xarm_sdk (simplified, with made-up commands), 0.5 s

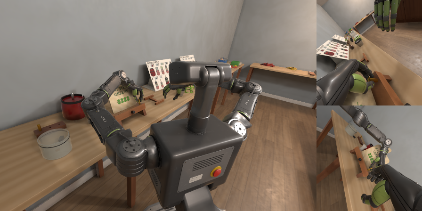R 476 -143 164, 31 15 -94, 27 93 24, 46, tips 15 16 124, 21 77 126, 4 77 125, -13 78 121, -27 80 109. L 600 33 106, -3 -13 -99, -38 92 -11, 4, tips 15 -38 124, 23 -59 125, 7 -56 125, -10 -43 56, -22 -42 51. Base. Camera -306 305 548, 81 -38 -45, -39 -92 8
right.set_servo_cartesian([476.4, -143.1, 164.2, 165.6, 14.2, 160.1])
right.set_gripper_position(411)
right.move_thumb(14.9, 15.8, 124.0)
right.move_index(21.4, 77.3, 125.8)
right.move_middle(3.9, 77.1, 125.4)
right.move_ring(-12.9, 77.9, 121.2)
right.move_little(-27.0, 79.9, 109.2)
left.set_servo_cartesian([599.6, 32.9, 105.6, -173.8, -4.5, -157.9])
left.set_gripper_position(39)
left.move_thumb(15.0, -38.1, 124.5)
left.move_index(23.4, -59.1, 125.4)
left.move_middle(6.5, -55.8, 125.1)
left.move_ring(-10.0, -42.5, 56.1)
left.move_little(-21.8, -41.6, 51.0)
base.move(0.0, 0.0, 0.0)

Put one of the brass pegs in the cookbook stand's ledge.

right.set_servo_cartesian([476.5, -143.0, 164.1, 165.6, 14.2, 160.1])
right.set_gripper_position(414)
right.move_thumb(15.1, 16.4, 124.0)
right.move_index(21.4, 77.2, 125.8)
right.move_middle(3.9, 77.3, 125.5)
right.move_ring(-12.4, 77.2, 121.3)
right.move_little(-27.0, 79.3, 109.0)
left.set_servo_cartesian([598.6, 32.3, 102.8, -173.7, -4.5, -158.0])
left.set_gripper_position(40)
left.move_thumb(14.8, -37.1, 124.3)
left.move_index(23.7, -59.9, 125.3)
left.move_middle(6.2, -56.7, 124.9)
left.move_ring(-10.1, -42.8, 56.0)
left.move_little(-21.4, -41.6, 50.9)
base.move(0.0, 0.2, 0.0)
